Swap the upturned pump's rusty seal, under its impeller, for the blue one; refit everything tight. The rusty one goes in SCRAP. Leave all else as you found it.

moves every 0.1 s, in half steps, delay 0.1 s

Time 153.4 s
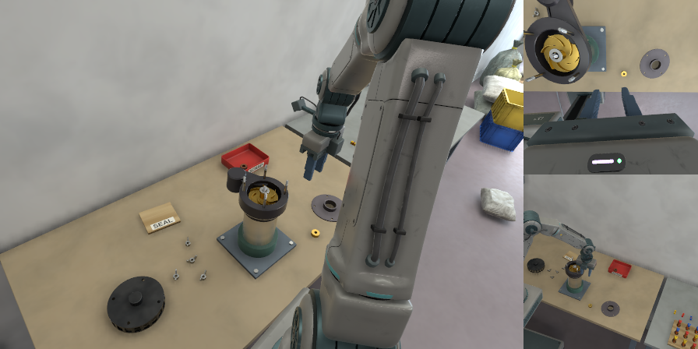C541 R549626397500600500565500576038e540513329

R551596512500492500500
R541602508502492500500
R531606508502492500500
R522610504500492498500
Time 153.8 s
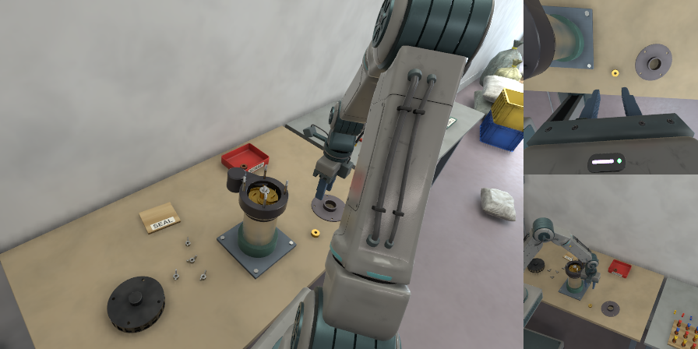C541 R558646400499600500560500580038e548522342

R518610504500492498500
R512610502500492500500
R508606502500494500500
R504598501500494500500
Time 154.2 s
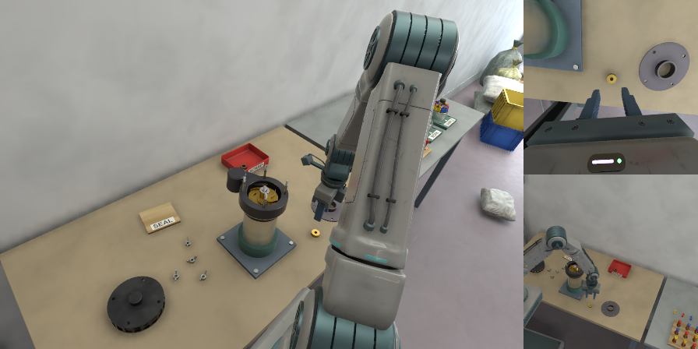C541 R561669400500600499556501583038e552534356

R502572500502494498500
R500534500
hold
R498498500500500500500
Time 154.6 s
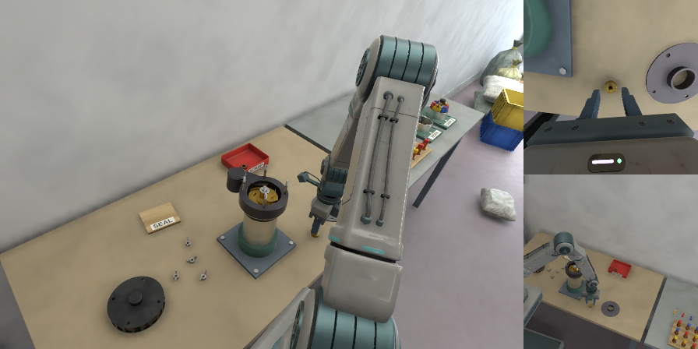C541 R561678400500600500553500585038e553541361

hold
R500502500
R500516500
R502532502
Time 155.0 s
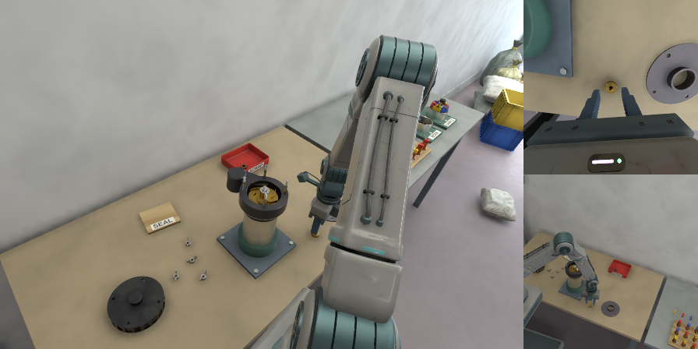C541 R561680400500600500553500585038e554541362

R502536502
R500528500
R498518498
R500510500500500500462
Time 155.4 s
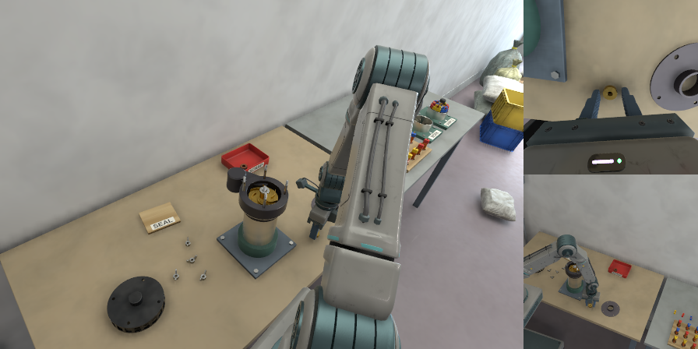C541 R561685400500600500553500585038e554546365

R500504500
hold
hold
R500498500
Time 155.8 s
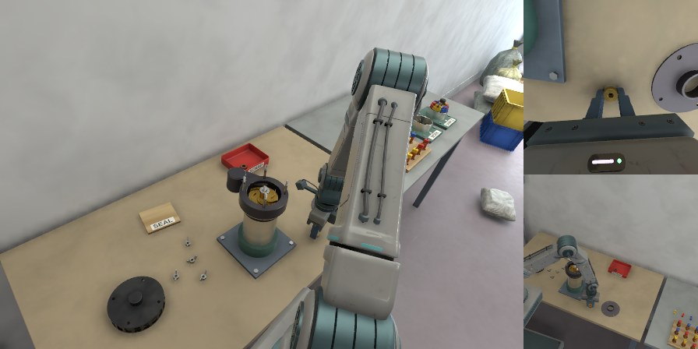C541 R561686400500600500553500585024e554546365

R500488500
R500472500
R498444500
R498418500
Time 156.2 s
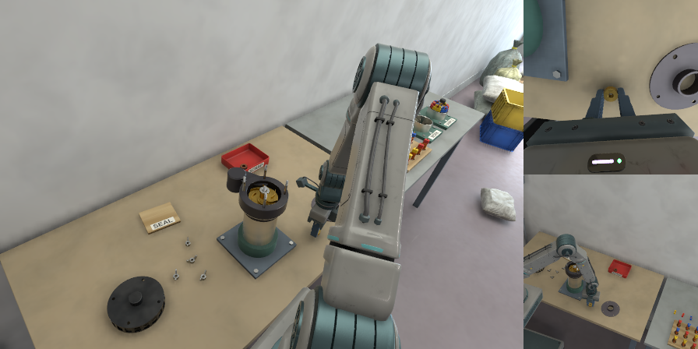C541 R561680400500600500553500585024e554542362

R496396499
R492386498
R487384495
R482384496
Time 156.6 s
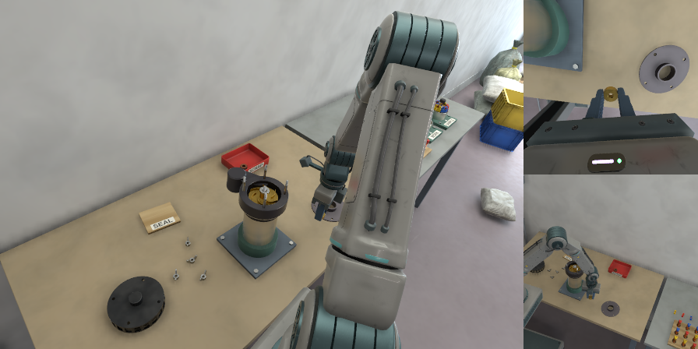C541 R560658400500600500553500585024e551528349

R475386495
R467388493500494502500
R457392489500466502500
R448398485500432500500
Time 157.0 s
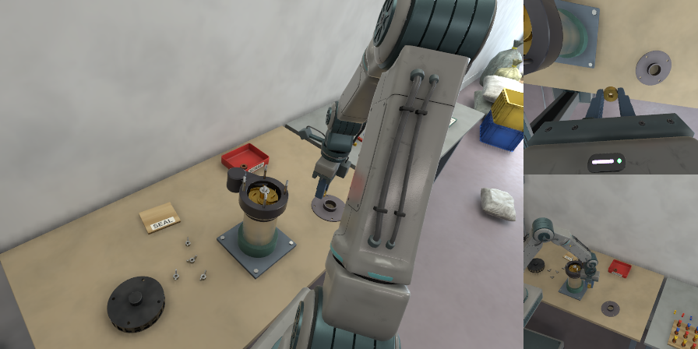C541 R553635398500600500546500589024e546516334

R436408483500400500500
R422420480500382500500
R409436478500374500500
R399454476500372500500
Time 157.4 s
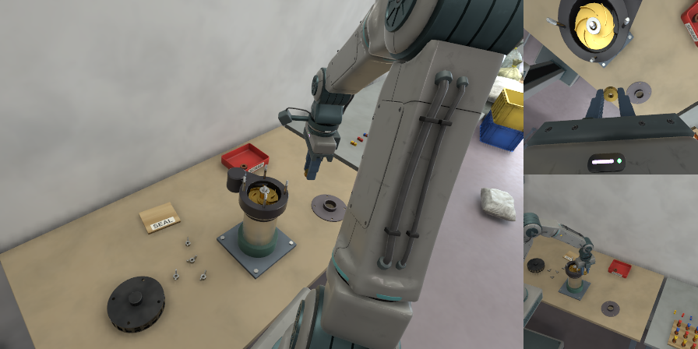C541 R538618395500600500471500596024e542510322

R393480474500372502500
R395504475500374502500
R420538480500374502500
R451562488500380500500
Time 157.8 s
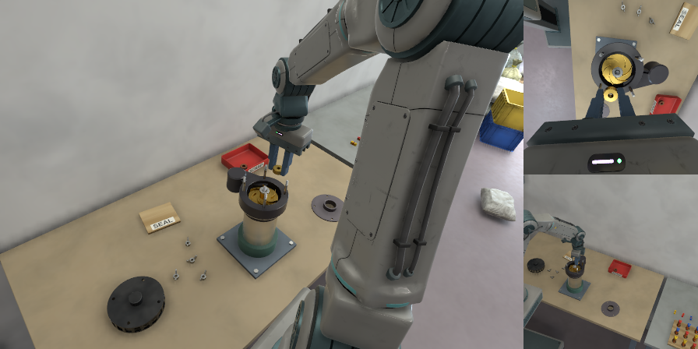C541 R518618390500600500407500538024e539509321

R480550496500422502500
R494522499500468502500
hold
hold
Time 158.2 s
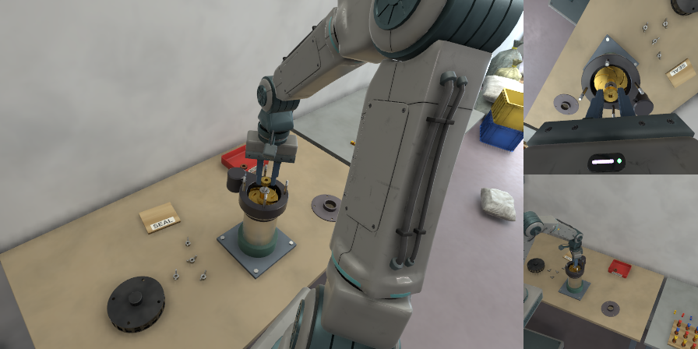C541 R515625389500600500400500503024e540511325

hold
hold
R500506500
R500514502
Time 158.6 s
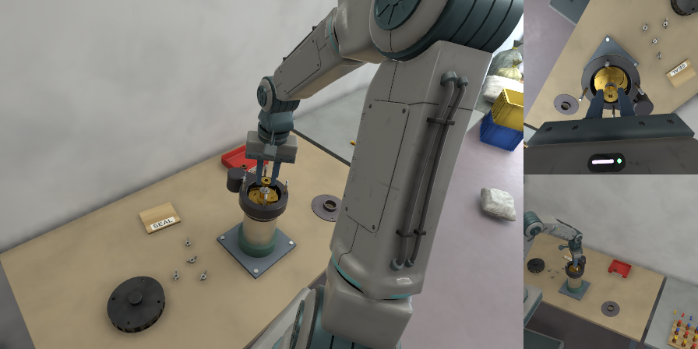C541 R515625389500600500400500504024e540511326

R500520502
R500518500
R500514498
R500512500502508500500
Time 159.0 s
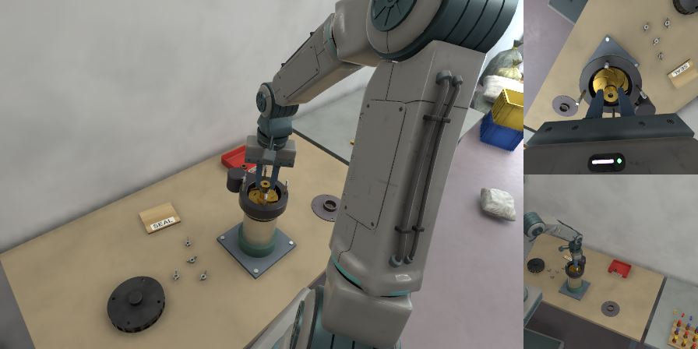C541 R515629389500600500400500504024e540513328

R500508500500548498500
R500504502500592500500
R500504502500620500500
R500504502500626498500
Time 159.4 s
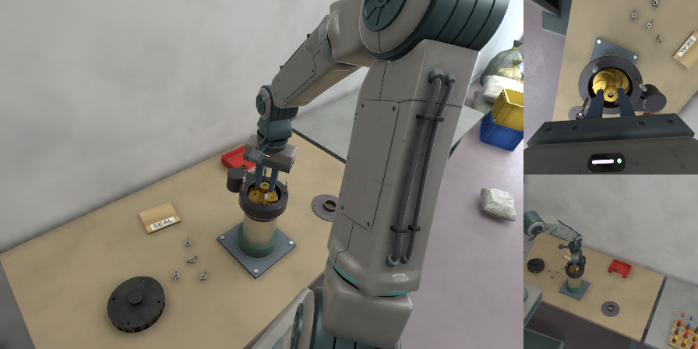C541 R515629389500600500415500553024e537512328

R500504500500626500500
R500504500500626500500
R500504502498626500500
R500504500498626500500
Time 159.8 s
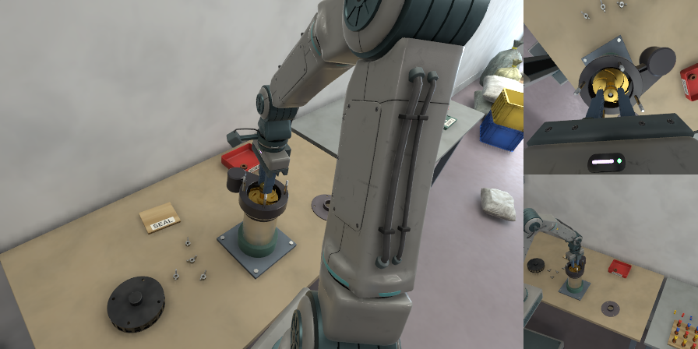C541 R515630389500600500496500600024e532512326

R500504502500626500500
R500502502500626500500
R500502502498626500500
R500504502498626500500
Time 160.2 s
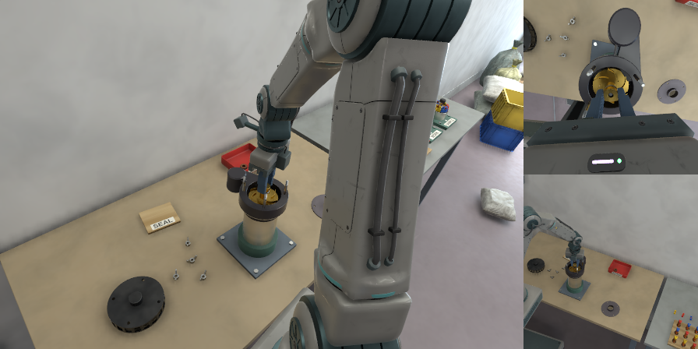C541 R515630389500600500566500575024e528511325

R500502502498626500500
R500502502500626500500
R500502502500626500500
R500502502500626500500
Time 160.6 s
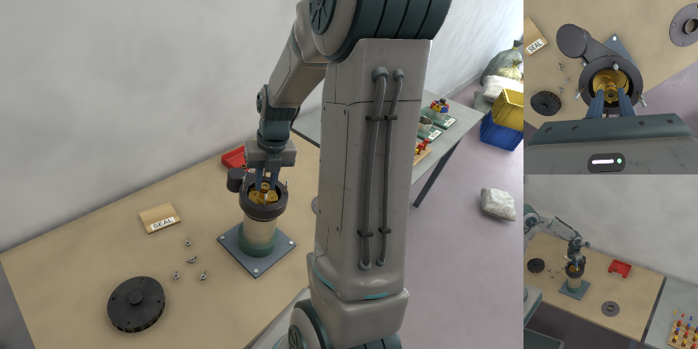C541 R515630389500600500600500498024e524511325

R500502502500626500500
R500504502500626500500e484502499
R500502502498626500500
R500502502498628500500
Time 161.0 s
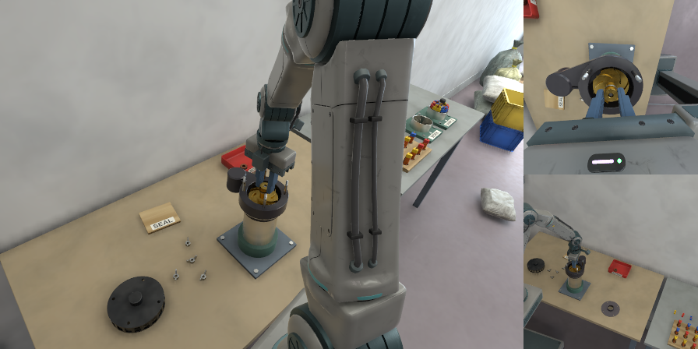C541 R515630389500600500563500422024e520512324

R500502502500626500500
R500502502500626498500
R500502502500626498500
R500502502500626500500
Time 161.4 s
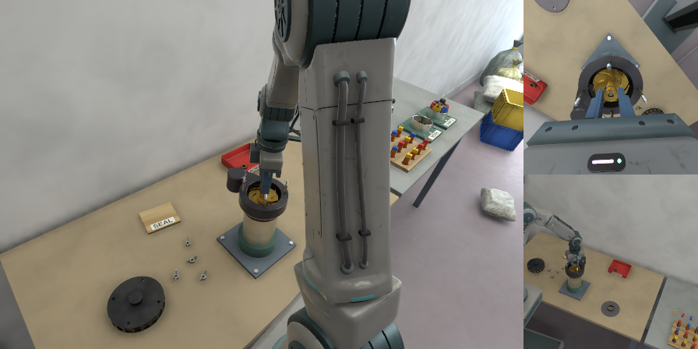C541 R515630389500600500481500402024e515512323

R500502502500626500500
R500502502500618500500
R500502502500576500500
R500502502500532500500
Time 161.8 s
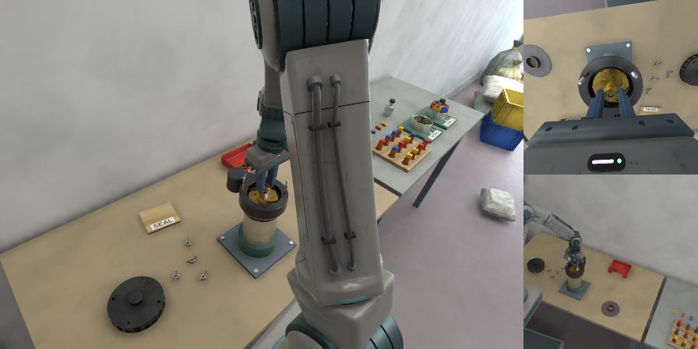C541 R515630389500600500419500441024e510513322

hold
hold
R500502502500500500514
hold
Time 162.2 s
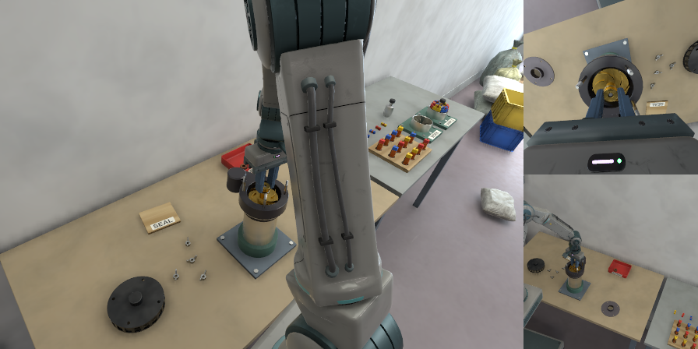C541 R515630389500600500417500444032e510513322

hold
hold
R500500498500492500500
R500500500500450500500
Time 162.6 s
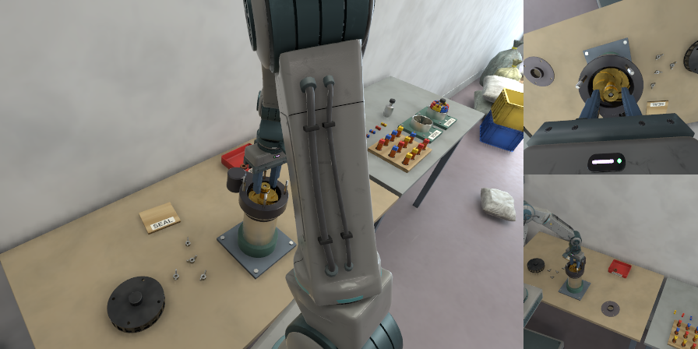C541 R515630389500600500418500442038e510514323

R500500500500404500500
R502500500500378500500
R500500500500372500500
R500500500500372500500
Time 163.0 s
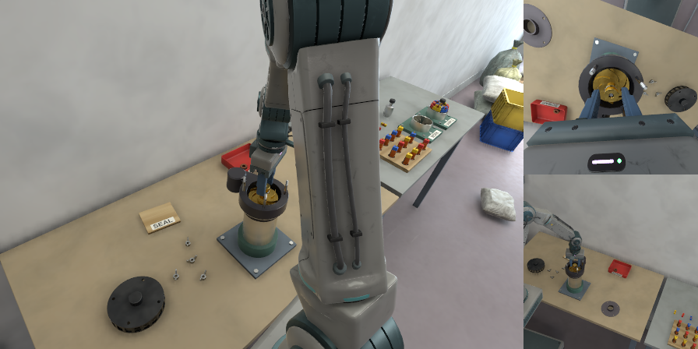C541 R515630389500600500480500402038e515513323

R500498500500372500500
R500498500500372502500
R500500500500372502500
R500500500500372500500
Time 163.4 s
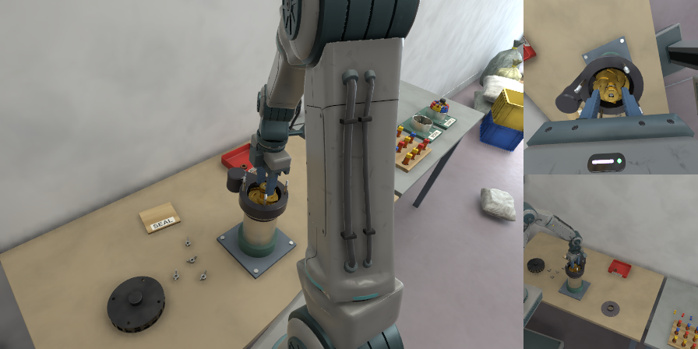C541 R515630389500600500564500423038e520512324

R500500500500372500500
R500500500500372500500
R502500500500372500500
R500498500500372502500
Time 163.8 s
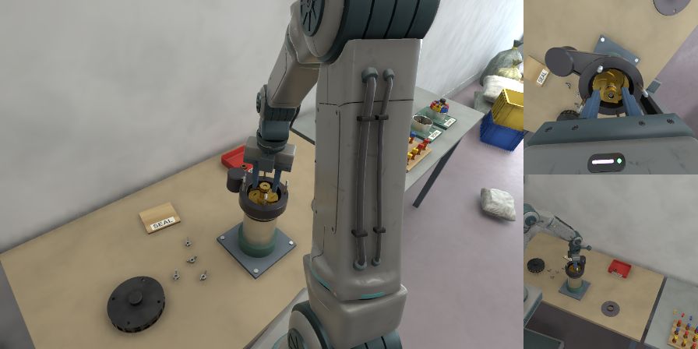C541 R515630389500600500600500501038e524512325

R500498500500372502500
R500500500500372500500
R500500500502372500500e528500504
R500500500502372500500
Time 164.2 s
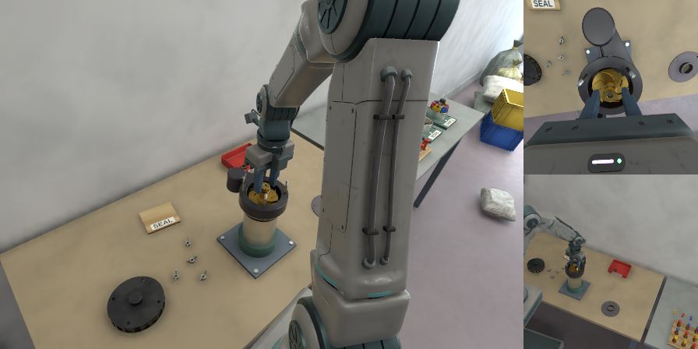C541 R515630389500600500561500579038e528512326

R502498500500372500500
R500500500500372500500
R498500500500372500500
R500500498500372502500
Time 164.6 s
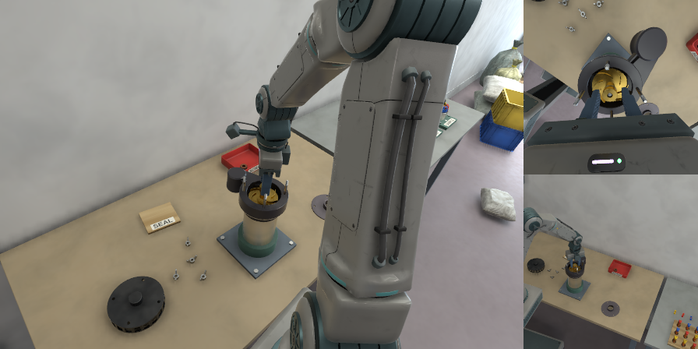C541 R515630390500600500477500597038e533512327

R500500498500380500462
R500500500500422500500
R500500502500468500500
hold
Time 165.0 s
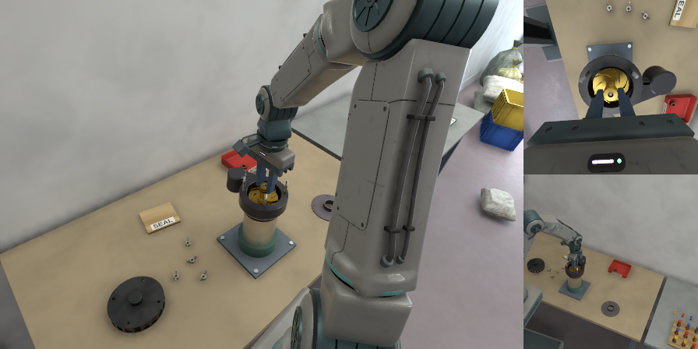C541 R515630389500600500428500569024e536512327

R500500500500508500500
R500500500500550500500
R500500500500596500500
R500500502500622500500
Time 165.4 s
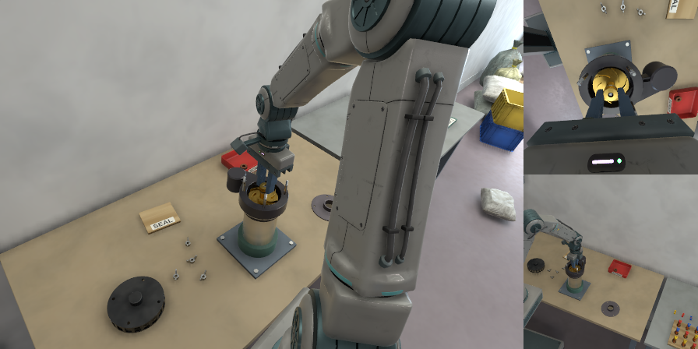C541 R515630389500600500454500589024e534512327

R500500502500628500500
R500500502500628500500
R500500502500628500500
R500500502500628500500
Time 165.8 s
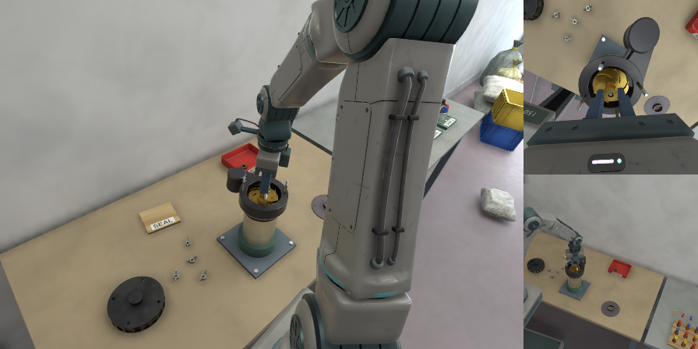C541 R515630389500600500540500592024e530512326

R500500502500630500500
R499500504498630500500
R499500504498628500500
R499500504500628500500
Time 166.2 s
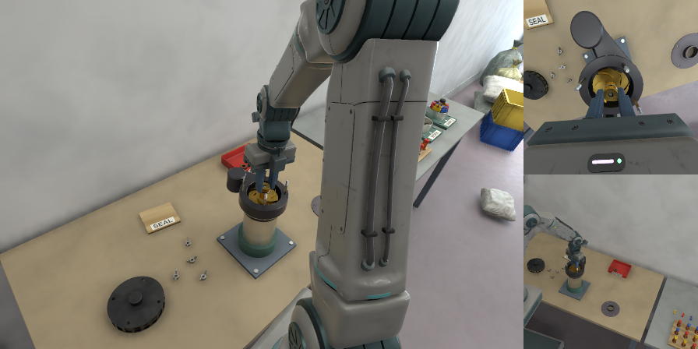C541 R515630389500600499596500526024e525512325

R499500504500628500500
R501500504500628500500
R501500504500628498500
R501500504500628498500
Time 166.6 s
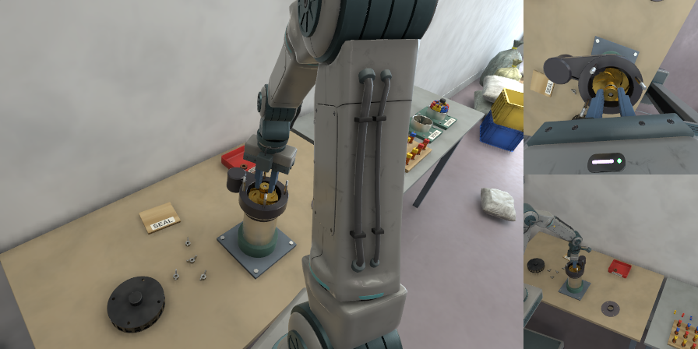C541 R515630389500600500581500442024e521512324

R501500504500628498500
R502500502500630498500e482502498
R502500502498630498500
R502500502498628500500
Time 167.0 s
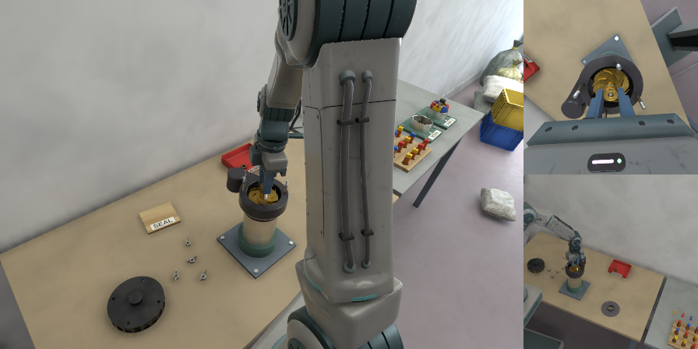C541 R515630389500600500505500400024e517512324

R502502502498628500500
R502502502498628498500
R502502502498620498500
R502500502500578500500
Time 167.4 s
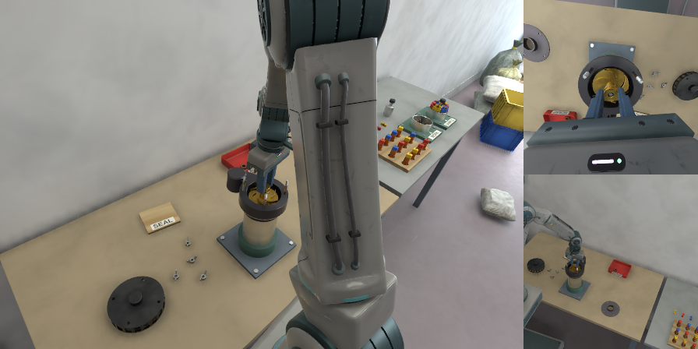C541 R515630389500600500427500432024e511513323

R502500502500534500500
hold
hold
R502500500500498500514
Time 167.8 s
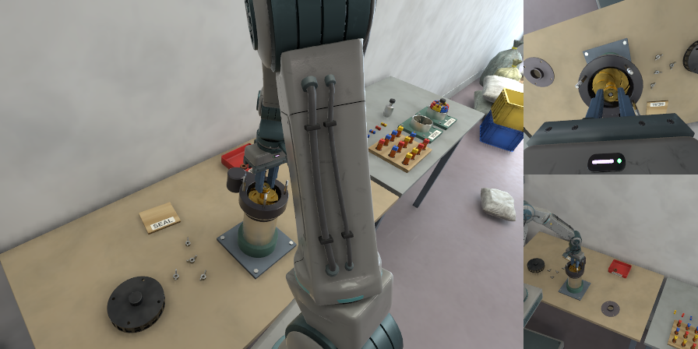C541 R515630389500600500417500444024e510513323

hold
hold
hold
R500500500500492500500
R500500500500450500500
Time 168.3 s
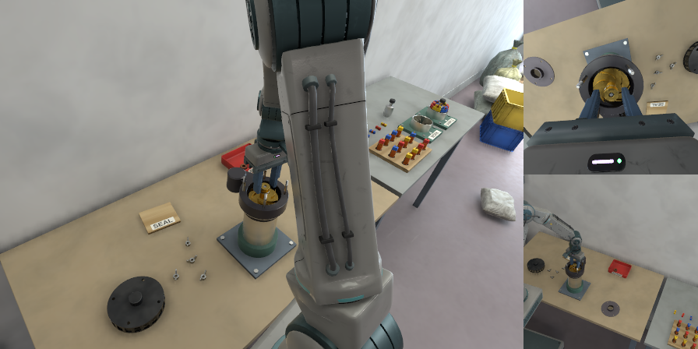C541 R515630389500600500418500442038e510513323

R500500500500404500500
R500500500500378500500
R500500500500374502500
R500500500500372502500
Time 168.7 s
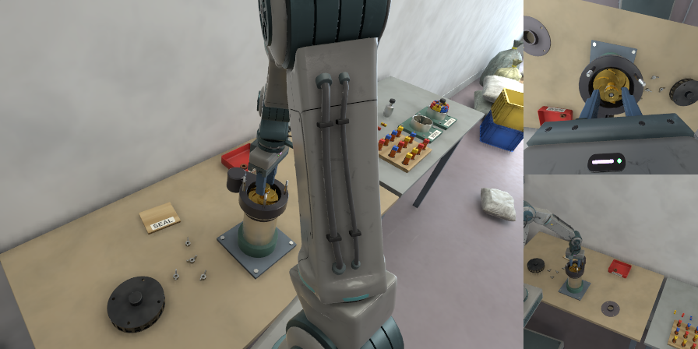C541 R515630389500600500479500402038e515513324

R500500500502372502500
R500500500502372500500
R500500500500372500500
R500500500500372500500
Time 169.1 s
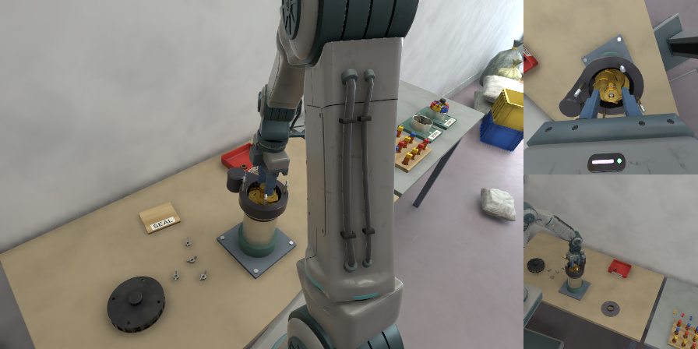C541 R515630389500600500555500416038e520512324

R500500500500372500500
R500500500500372500500
R500500500500372500500
R500500500500372502500
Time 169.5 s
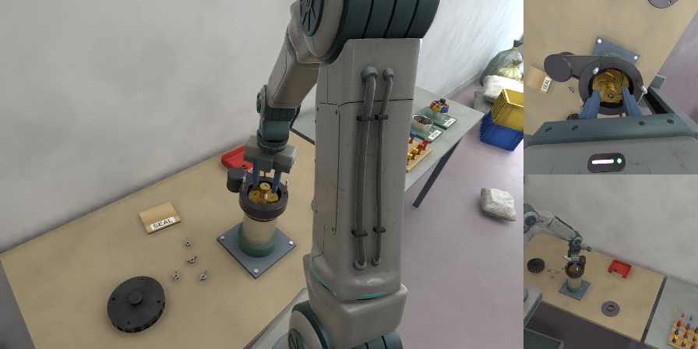C541 R515630389500600500600500490038e524512325

R500500498500372502500
R500498500500372500500
R500500500502372500500
R500500500502372500500
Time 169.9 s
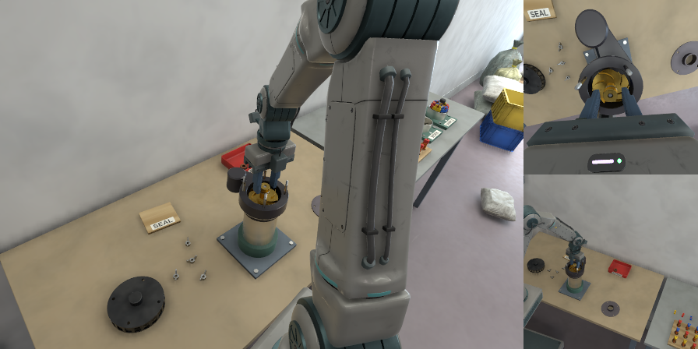C541 R515630390500600500562500579038e528512326

R500500498500372500500
R500498500500372500500
R500500500500372500500e529504506
R502500500500372500500
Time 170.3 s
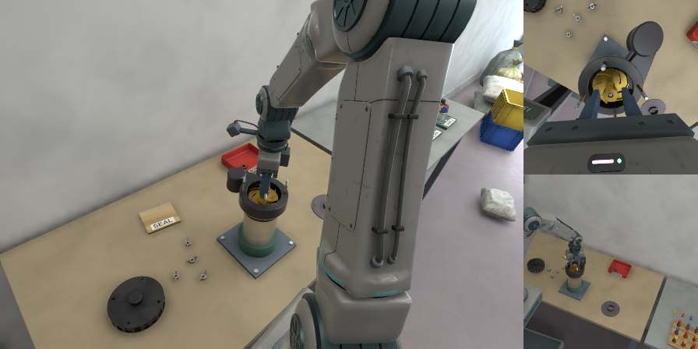C541 R515630389500600500477500597038e533512327

R502500500500380500462
R498500502500422502500
R498500500500468502500
hold
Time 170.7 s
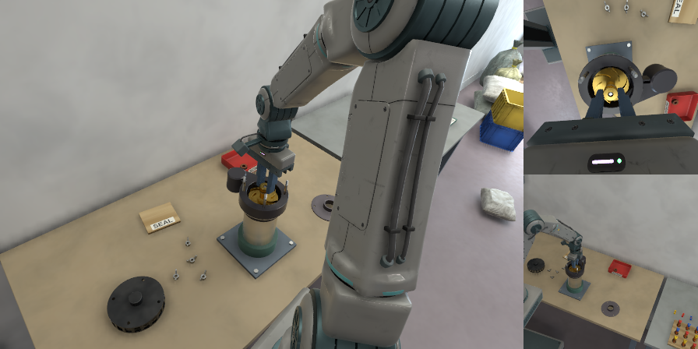C541 R515630389500600500429500570024e537512328

R498500500500508500500
R498502500500550500500
R498502500500596500500
R498502500500622500500
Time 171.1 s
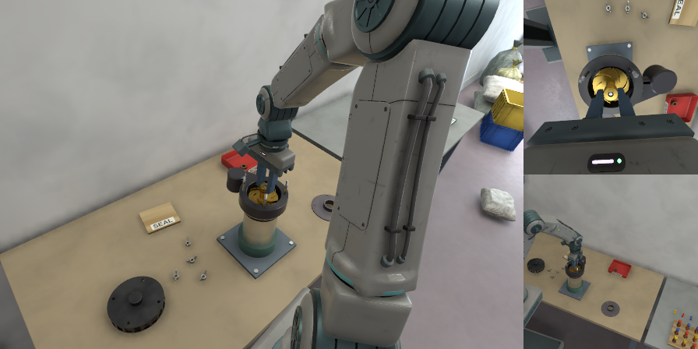C541 R515630389500600500444500583024e535512327

R498502502500628500500
R498502502500630498500
R498502502500630498500
R497502504500630500500
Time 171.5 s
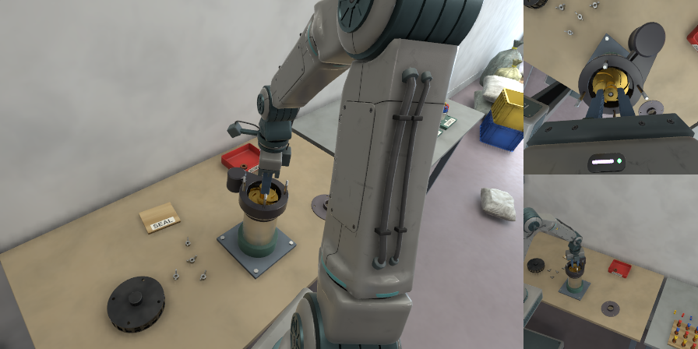C541 R516630389500600500529500596024e530512326

R497502504500630500500
R499502504500630500500
R499502504500630500500
R499502506500630500500
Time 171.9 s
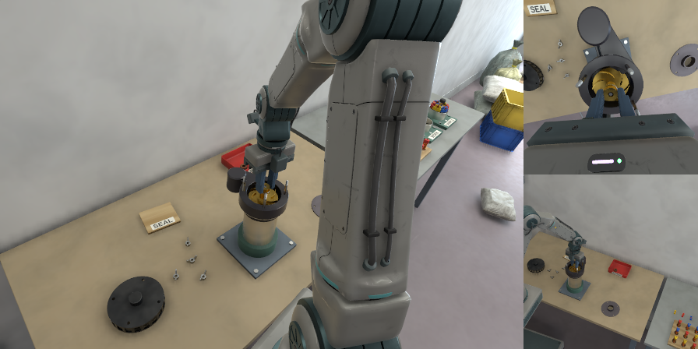C541 R515630389500600500596500527024e526512325

R499502506500630500500
R501502506502630500500
R501502504502630498500
R501502504500630498500
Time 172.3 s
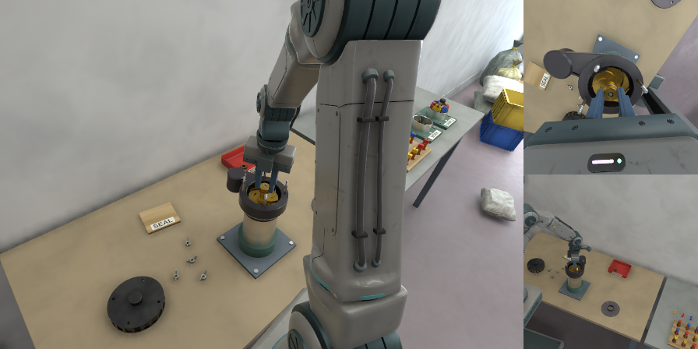C541 R515630389500600499587500451024e521512324

R501502504500630498500
R501502504500628498500
R503502505500628498500
R504502503498630500500
